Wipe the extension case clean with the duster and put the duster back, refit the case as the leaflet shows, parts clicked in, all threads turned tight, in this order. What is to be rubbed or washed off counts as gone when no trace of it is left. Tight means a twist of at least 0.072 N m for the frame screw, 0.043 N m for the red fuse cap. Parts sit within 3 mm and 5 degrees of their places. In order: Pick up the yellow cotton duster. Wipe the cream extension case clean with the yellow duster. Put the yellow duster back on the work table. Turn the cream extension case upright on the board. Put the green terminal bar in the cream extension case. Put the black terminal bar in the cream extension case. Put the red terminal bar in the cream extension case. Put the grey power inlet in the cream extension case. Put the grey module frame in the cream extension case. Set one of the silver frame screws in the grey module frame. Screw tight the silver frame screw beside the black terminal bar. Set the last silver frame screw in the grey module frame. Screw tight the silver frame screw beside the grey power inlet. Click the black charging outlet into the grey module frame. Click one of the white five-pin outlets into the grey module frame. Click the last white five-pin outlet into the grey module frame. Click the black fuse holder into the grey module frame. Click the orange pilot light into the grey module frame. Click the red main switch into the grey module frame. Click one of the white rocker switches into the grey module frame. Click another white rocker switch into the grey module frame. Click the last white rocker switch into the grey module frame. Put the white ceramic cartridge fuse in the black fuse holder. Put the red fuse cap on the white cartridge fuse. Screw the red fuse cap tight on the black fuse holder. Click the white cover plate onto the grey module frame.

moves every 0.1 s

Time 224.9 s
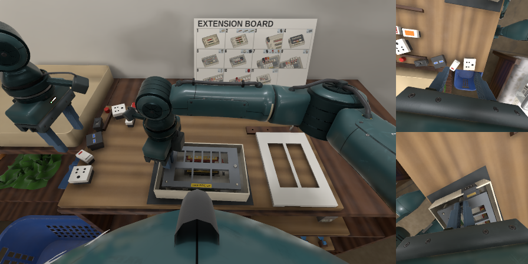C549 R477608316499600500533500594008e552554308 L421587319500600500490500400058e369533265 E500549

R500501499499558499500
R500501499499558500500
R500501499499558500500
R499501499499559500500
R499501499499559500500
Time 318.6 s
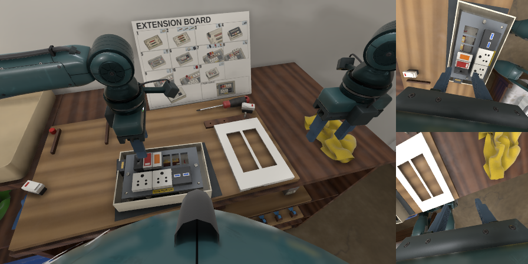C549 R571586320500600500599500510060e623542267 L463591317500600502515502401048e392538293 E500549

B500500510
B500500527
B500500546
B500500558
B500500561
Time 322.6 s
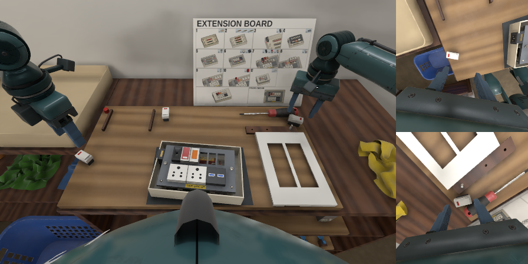C549 R579606363500600500409500542054e603548292 L421586319500600500587500450060e370536265 E500549

R500501502500496500500
hold
hold
hold
R500505501501499500496
R500511501501498500500
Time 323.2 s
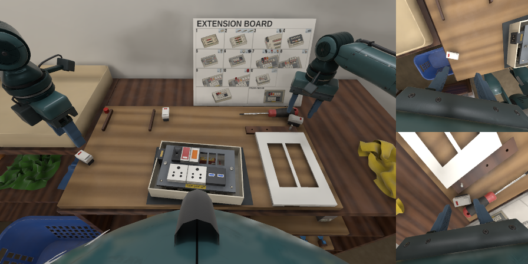C549 R579607363500600500408500539050e603549292 L421586319500600500587500450060e370536265 E500549

R500515501500498500500
R499515500
R499513500500499500500
R500511500e500501499
R500507500
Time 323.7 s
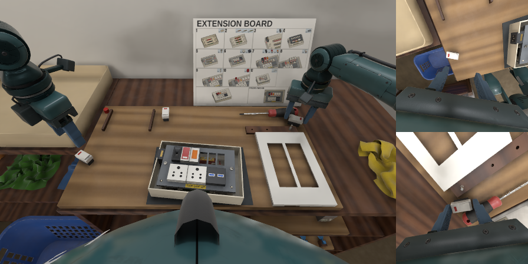C549 R579614364500600500407500538050e602551292 L421586319500600500587500450060e369536265 E500549

hold
hold
R500500500500500500460
R500500500500500500460
R500500500500500500460
R500500500500500500490
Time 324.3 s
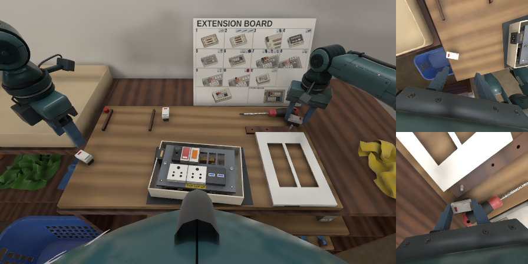C549 R579614364500600500407500538044e601551292 L421586319500600500587500450060e369536265 E500549

R500500500500500500490
R500500500500500500490
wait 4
R500490500
R500479500
R500465500
R497459498500502500500
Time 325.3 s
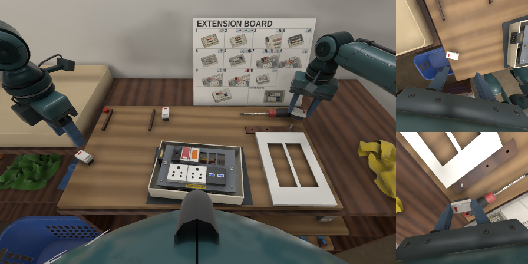C549 R579604363500600501408500538044e603548292 L421586319500600500587500450060e369536265 E500549

R486461491500508500500
R472472482500515500500
R461485475500521500500e504494498
R455495471500525500500
R452500469500527500500
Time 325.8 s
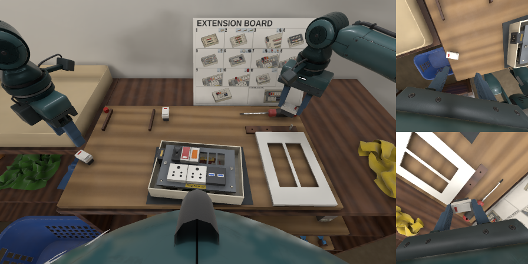C549 R561593352501600501425500566044e605544291 L421586319500600500587500450060e370536265 E500549

R451501468499527500500
R451501469499527501500
R451501469500527501500
R452501469500527500500
R452500469500527500500
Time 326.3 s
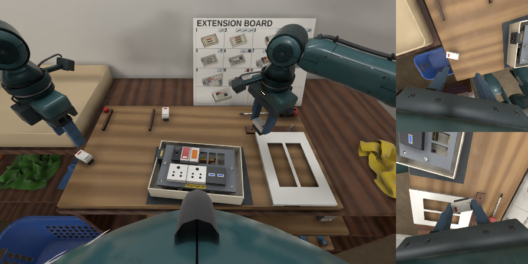C549 R536594336501600501464499593044e600547294 L421586319500600500587500450060e369536266 E500549

R452500468500527500500e479503514
R452500469500526501500
R456501471499525501500
R462502475499522501500
R475507484500515500500
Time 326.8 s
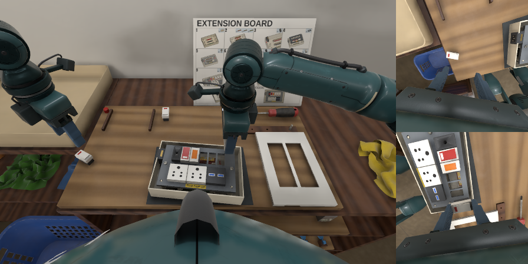C549 R514595321501600500506500600044e587550302 L421586319500600500587500450060e370536265 E500549

R487512492500507500500
R496510498
hold
hold
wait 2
R500501499
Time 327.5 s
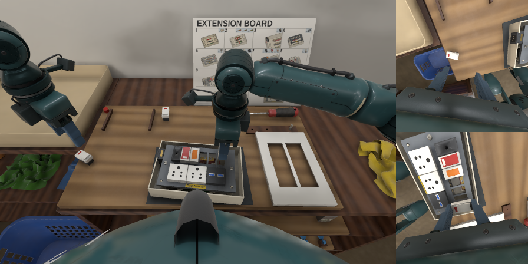C549 R512598320501600500510500600044e585552302 L421586319500600500587500450060e369536265 E500549

R500503498
R500505498500499501500
R500506499
R500506500
R500506500
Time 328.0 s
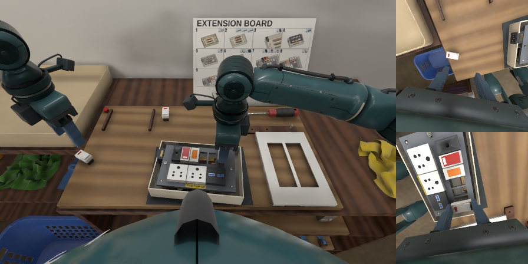C549 R512601319500600500509500600044e585554302 L421586319500600500587500450060e369536265 E500549

R500505500
R500505500
R500506500
R500506500
R500506500
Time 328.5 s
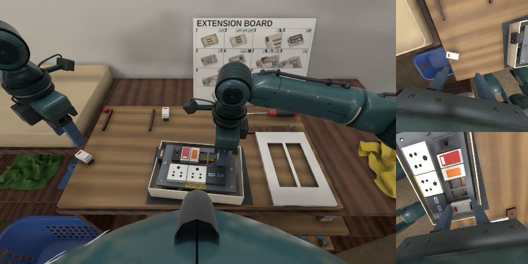C549 R512603319500600500509500600044e585555301 L421586319500600500587500450060e370536265 E500549

R501506500
R501507500
R501507500
R500500500500500500500
R501497500
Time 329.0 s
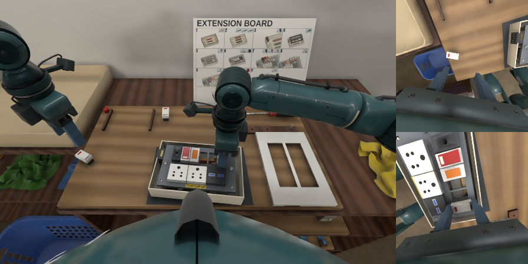C549 R512605319499600500509500600044e585556301 L421586319500600500587500450060e370536265 E500549

hold
hold
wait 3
R501502500501500499500
R501505500
R501508500
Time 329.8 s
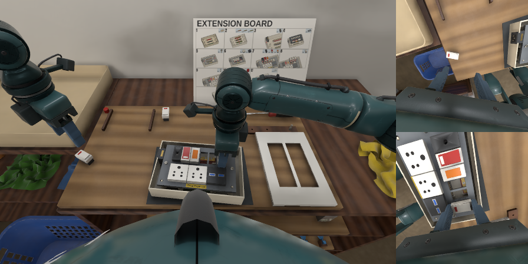C549 R512606320500600501509499600044e585556301 L421586319500600500587500450060e370536266 E500549

R501510500500500499500
R501511500
R501512500
R501511500
R501508500
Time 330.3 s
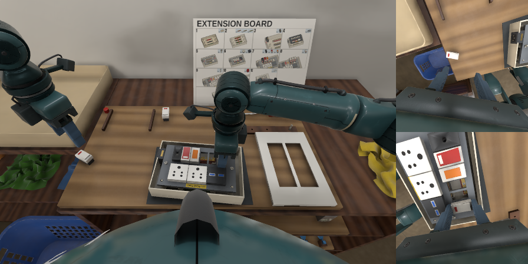C549 R512607320500600501509499600044e585557301 L421586320500600500587500450060e370536266 E500549

R501502500
R501497500
R501496500
hold
hold
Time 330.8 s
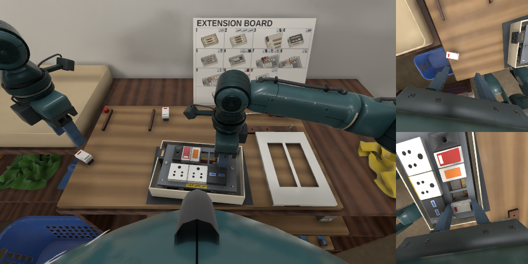C549 R513607319501600501509499600044e585557301 L421586319500600500587500450060e369536265 E500549

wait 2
R500499500
R500501501500500500510
R500501501500500500504
R500499500 L501501501500499500500
R500492499 L506503506500492500500
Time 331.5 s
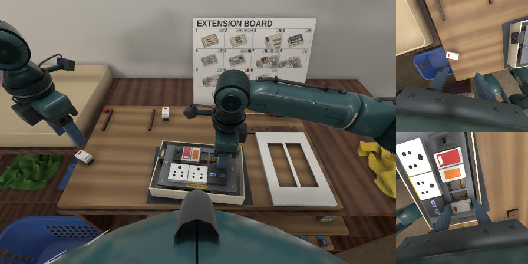C549 R513606320501600501509499600048e585557301 L421586320500600500588500452060e370536266 E500549

R500482500 L511505513500485500500
R504470500 L517507519500477500500
R510463500500501500512 L520508523500472500500
R525468501500510500500 L523509524500470501500
R540479501499521500500 L523509525500470501500
